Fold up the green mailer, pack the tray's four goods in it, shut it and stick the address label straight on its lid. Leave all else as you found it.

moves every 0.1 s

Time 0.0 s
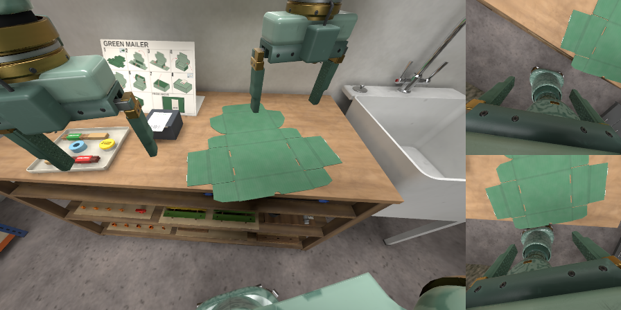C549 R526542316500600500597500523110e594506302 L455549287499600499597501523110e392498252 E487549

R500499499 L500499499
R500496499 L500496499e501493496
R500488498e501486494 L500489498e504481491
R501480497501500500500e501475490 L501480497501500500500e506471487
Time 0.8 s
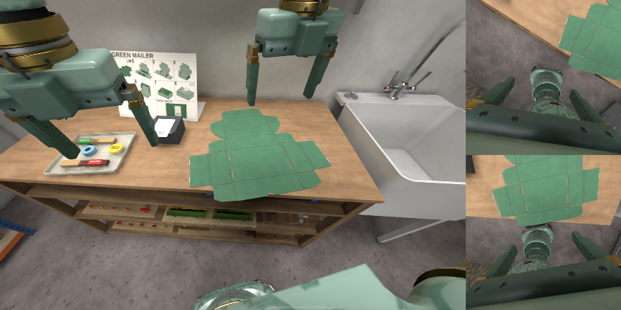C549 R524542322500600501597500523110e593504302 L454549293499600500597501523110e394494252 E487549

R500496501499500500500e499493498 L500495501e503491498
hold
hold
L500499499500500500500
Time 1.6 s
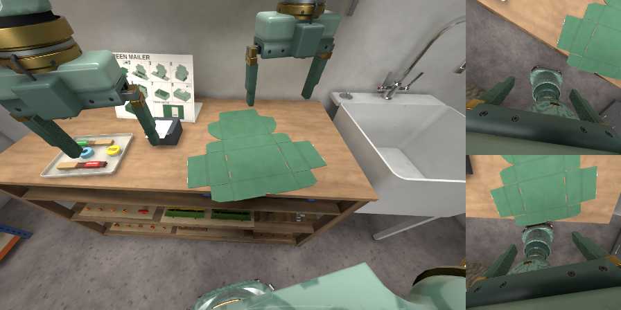C549 R524543322501600500597499523110e591503303 L454550293500600499597500523110e394492250 E487549

B494487454
B492484443
B491482438
B492482441
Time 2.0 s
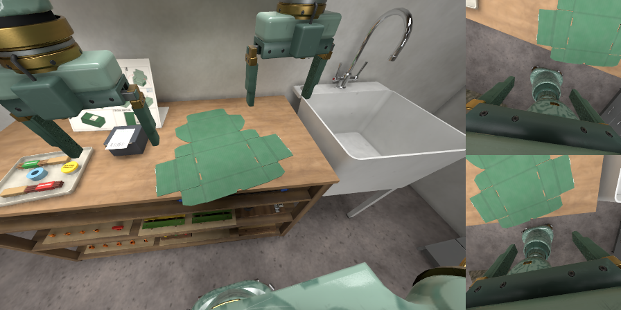C549 R524543322500600500597500523110e589503304 L454549293499600499597501523110e392492249 E487549

B493484448
B495489462
B498494480
hold
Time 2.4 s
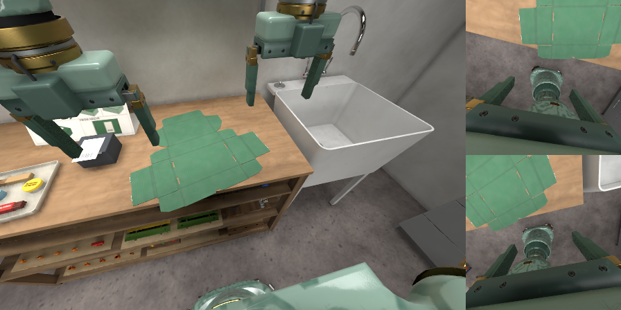C549 R524543322500600500597500523110e592503303 L454549293499600499597501523110e394492251 E487549

hold
hold
hold
hold
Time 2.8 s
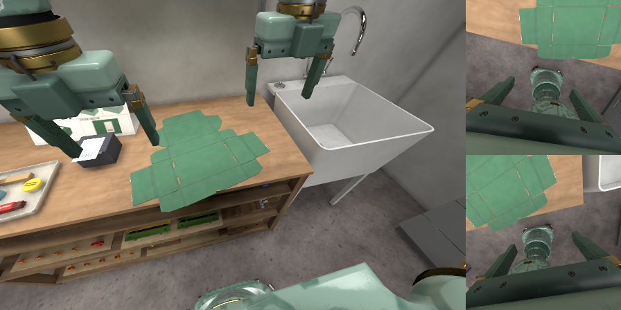C549 R524543322500600500597500523110e592503302 L454549293499600499597501523110e394492251 E487549

hold
hold
E512500
E539502
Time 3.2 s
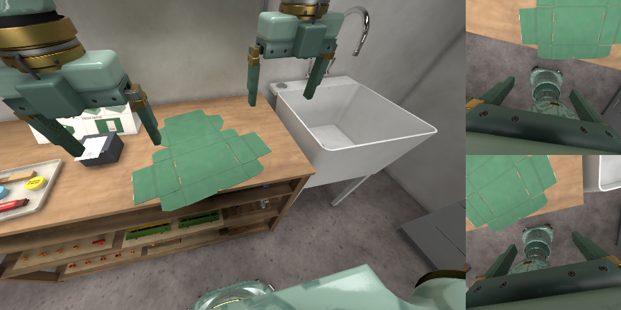C549 R527543322500600500598500520110e594503300 L455549294499600499598501521110e395492254 E488549

E571503
E594504
E598504
E581503
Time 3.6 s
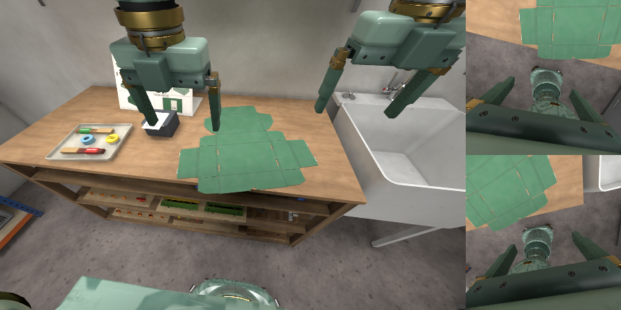C550 R559543306500600500598500483110e614503261 L482549307499600500599501483110e412492292 E510550

hold
hold
hold
hold
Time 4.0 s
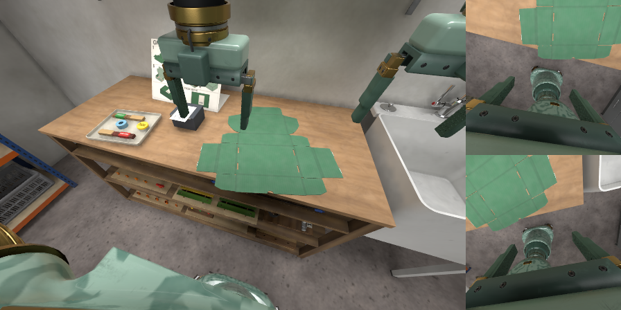C550 R568543299500600500596500471110e617503248 L492549309499600500596501471110e420492302 E517550

hold
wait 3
R499500500500500501500
R496501501500501502500
R493503503500501504500
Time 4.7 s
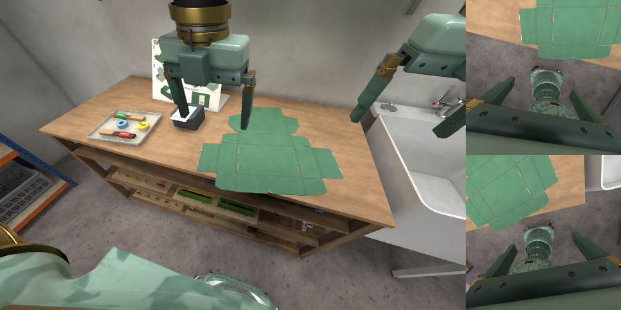C550 R567543299498600500595502470110e617503248 L492549309499600500596501471110e420492302 E517550

R489505505501502506500e500502502
R486506506501503508500e501504502
R482506506500504511500e502508504
R478506508500505514500e502509505
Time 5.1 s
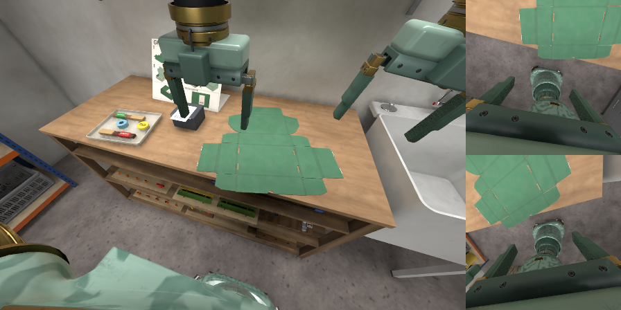C550 R561546302487599500593513466110e617505250 L492549309499600500596501471110e420492302 E517550

R474506510500506516500e501509506
R470504511499508519500e501511507
R466502512498511522500e503514506
R463499513496513524500e503515506
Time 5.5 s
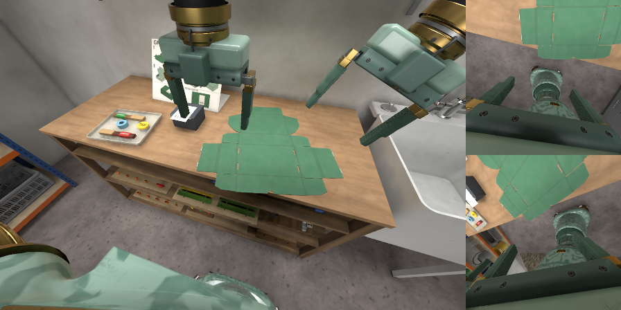C550 R546548307457590502579539452110e617510252 L492549309499600500596501471110e420492302 E517550

R461495515494516527500e502517508
R462490518492518529500e503519507
R463484521489521532500e503520507
R467480525486524534500e504521505
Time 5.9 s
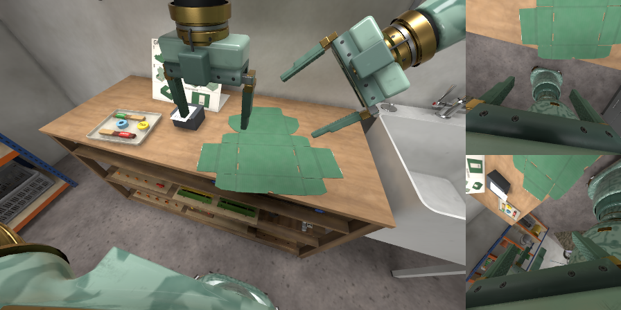C550 R530543316424565508540556428110e618517256 L492549309499600500596501471110e420492302 E517550

R473476531483526536500e504522504
R481474537480528537500e503524505
R491474543476529539500e503525504
R503478547473530540500e503526503
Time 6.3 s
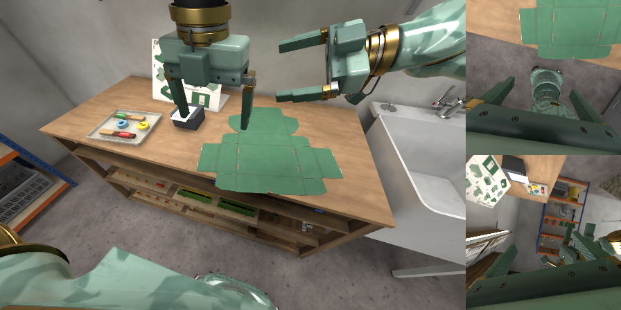C550 R523533333408523530478533408110e618526259 L492549309499600500596501471110e420492302 E517550

R515484553469532541500
R528494556468532540500
R539506556467533540500
R548520554465534541500
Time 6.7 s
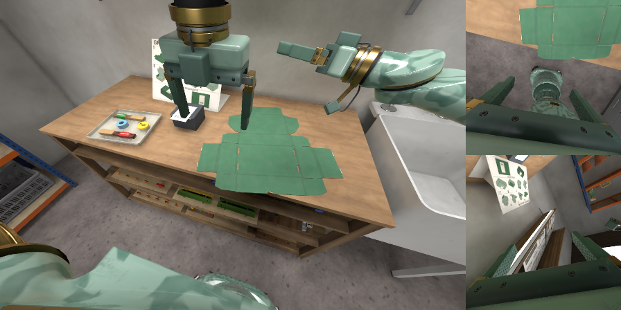C550 R536533356427497568438463431110e619537260 L492549309499600500596501471110e420492302 E517550

R555535550464535541500
R558547542465534540500
R558552533466534540500
R554550525468535541500
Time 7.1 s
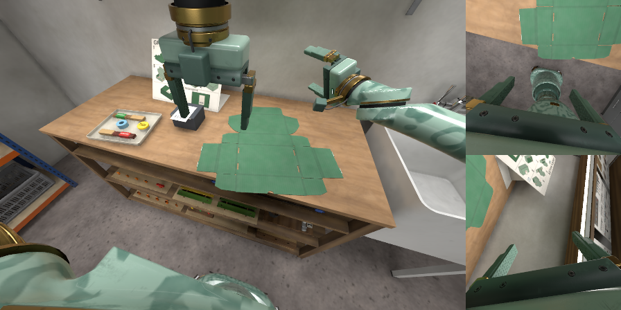C550 R561553373469508595460409495110e618547260 L492549309499600500596501471110e420492302 E517550

R547545518471534542500
R539541512474534543500
R532540506475534543500
R524541499476532541500e482520512
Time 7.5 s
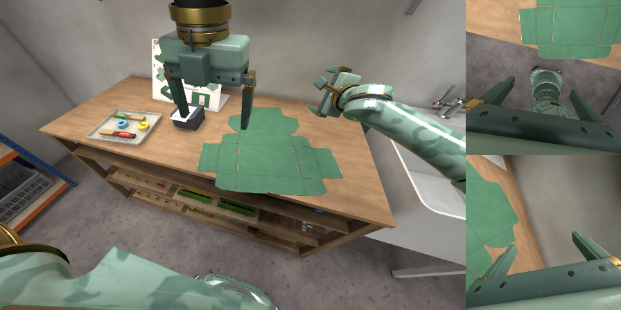C550 R576570377503538593529411535110e613557264 L492549309499600500596501471110e420492302 E517550

R516542492477531538500e482520510
R510542486478529535500e482518509
R504540482479528532500e483517507
R500536480480526529500e483516507
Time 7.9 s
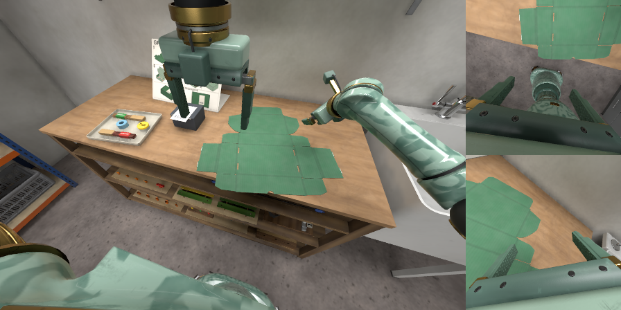C550 R580588371511569572581452533110e605565267 L492549309499600500596501471110e420492302 E517550

R497530481483523525500e485514505
R496525482485521521500e486512504
R495521484487519518500e487511504
R496516486489517515500e489509503
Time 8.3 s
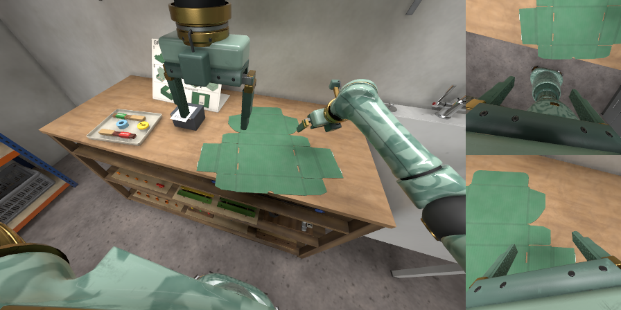C550 R578599364507585553598485512110e599570269 L492549309499600500596501471110e420492302 E517550

R496512488491514512500e491507502
R496510490493511509500e493506502
R497508492494508507500e494505501
R498505494496506505500e496503501
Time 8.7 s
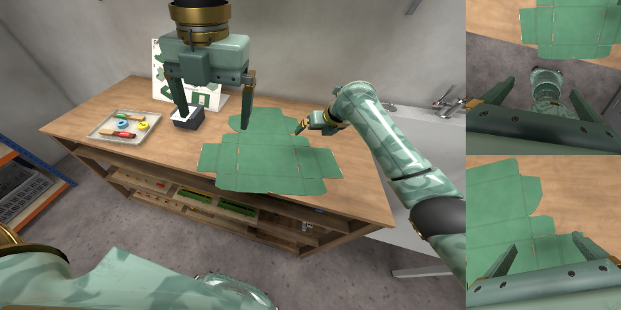C550 R577603360502590544600499497110e596573270 L492549309499600500596501471110e420492302 E517550

R499503497498503503500e497502500
R500501498499501501500
hold
hold
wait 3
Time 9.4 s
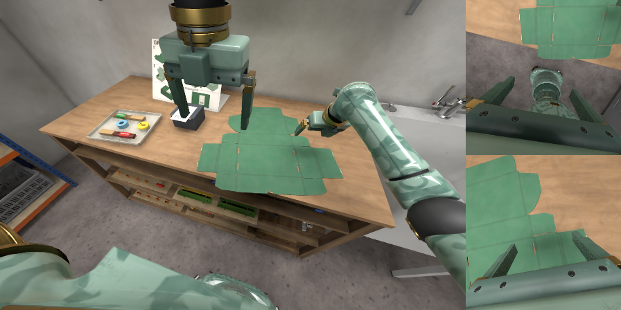C550 R577603360502591542600500495110e596574270 L492549309499600500596501471110e420492302 E517550

R500498499
hold
hold
hold
L501516518504498499460
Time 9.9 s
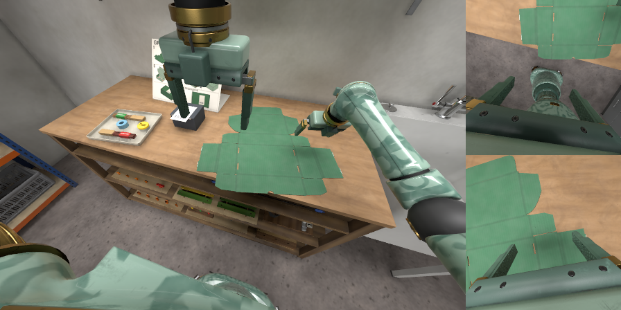C550 R577603359502591542600500495110e596574270 L492549309499600500596501471110e420492302 E517550

L503532537508495499460
L503539546509494498460
L504539546510495498460
L503539545511495498460
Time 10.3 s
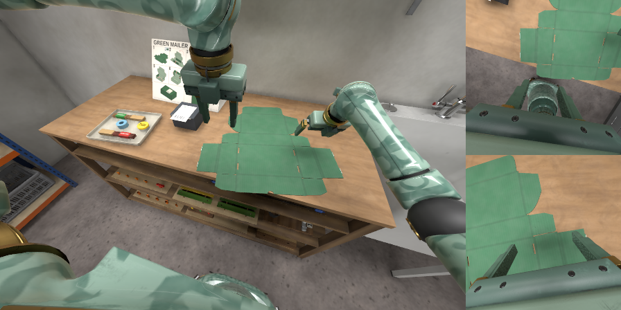C550 R577603359502591542600500495110e596574269 L494565327501599512598502478041e422501309 E517550

L504538544511495498460
L503539545511494498500
L503539545511494498500
L503540544511495498500
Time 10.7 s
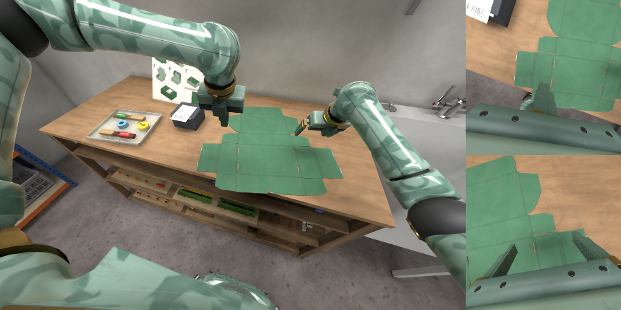C550 R577603359502591542600500495110e596574270 L495582346501596526599502487000e425512316 E517550

L503540542510495498500
L502544537510495497500
L502546530511495498500
L501530516
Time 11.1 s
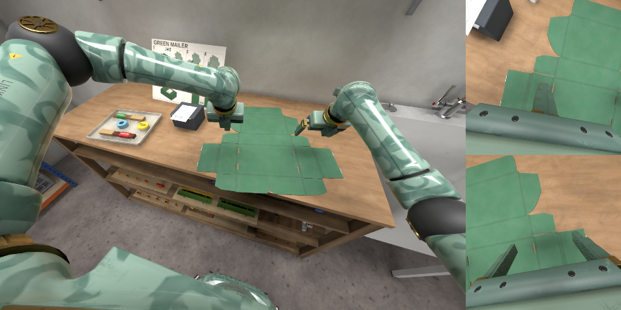C550 R577603359502591542600500495110e596574269 L497601362501592540600501495000e430525320 E517550

L500510504503499499500
hold
hold
R501517500500500500460 L502517499
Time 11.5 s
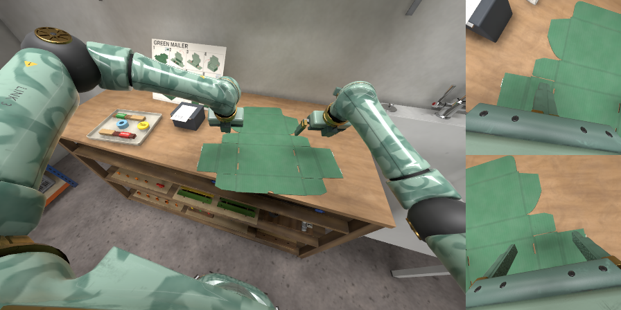C550 R577603359502591542600500495110e596574270 L497603363502591542600500495000e430527321 E517550

R503535501500500500460 L503535498
R503542501500500500460 L502543498
R501538500500500500460 L501539498
R500527499501500500460 L501528498
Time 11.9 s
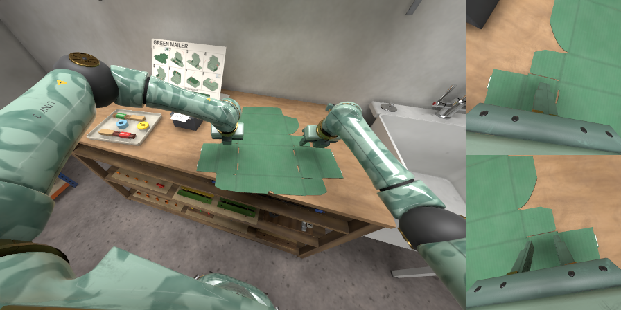C550 R577619360502591542600500495030e594580267 L497620362502591542600500495000e434537322 E517550

R500515499501500500470 L500516499
R500509499 L499509499
R499506499 L500506499
hold
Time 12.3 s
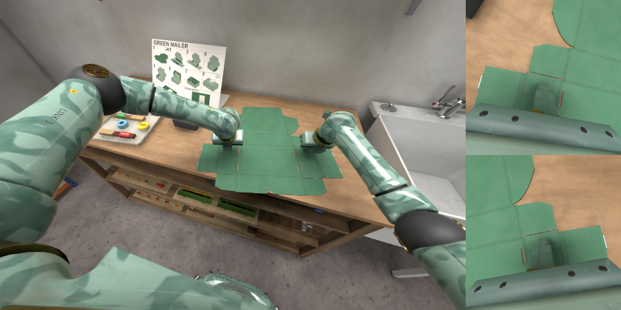C550 R578624360502591542600500495000e593582266 L498625362502591542600500495000e435540322 E517550

hold
hold
R498502487499503500500 L500502493500503500500
R496502474499506500500 L499502487500506500500
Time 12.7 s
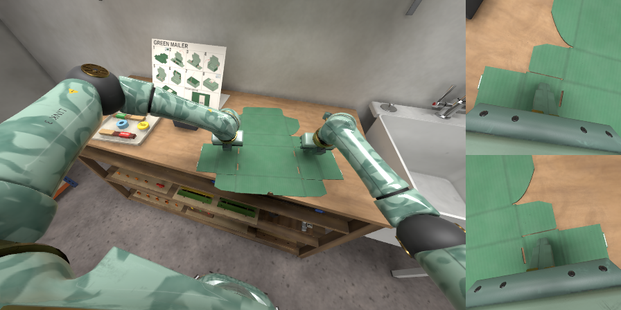C550 R577624356503591542600500492000e594583265 L498625361503590543600500492000e434540322 E517550

R495503467500506500500 L499503483499507500500
R495503467499506500500 L499503483499507500500
R495503467498506500500 L499503483499507500500
R495503467498506501500 L498504483499507500500e493498499
